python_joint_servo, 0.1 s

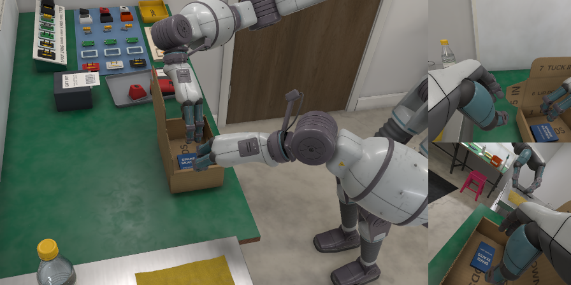R joints 74 26 -49 82 87 -75 -50, 752 6 932, 0 14 -99, 1 99 14, 91, tips 22 2 153, 30 113 155, 6 114 155. L joints 52 53 -29 112 54 -52 54, 747 225 1019, 17 -57 -81, -99 -10 -14, 31, tips 21 -32 153, 29 -83 155, 6 -84 155. Torso joints 492. Base. Camera 980 913 1731, -23 -70 -68, -96 26 6
right.servo_j([1.293, 0.448, -0.857, 1.437, 1.520, -1.305, -0.875])
right.gripper.move(0.091)
right.move_thumb(0.022, 0.002, 0.153)
right.move_index(0.030, 0.113, 0.155)
right.move_middle(0.006, 0.114, 0.155)
left.servo_j([0.903, 0.927, -0.501, 1.958, 0.941, -0.907, 0.939])
left.gripper.move(0.031)
left.move_thumb(0.021, -0.032, 0.153)
left.move_index(0.029, -0.083, 0.155)
left.move_middle(0.006, -0.084, 0.155)
torso.move(0.492)
base.move(0.000, 0.000, 0.000)

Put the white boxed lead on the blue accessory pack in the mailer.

right.servo_j([1.289, 0.518, -0.842, 1.462, 1.538, -1.348, -0.897])
right.move_middle(0.006, 0.113, 0.154)
left.servo_j([0.905, 0.928, -0.500, 1.960, 0.941, -0.908, 0.940])
left.move_thumb(0.022, -0.033, 0.153)
left.move_index(0.029, -0.084, 0.155)
left.move_middle(0.005, -0.085, 0.155)
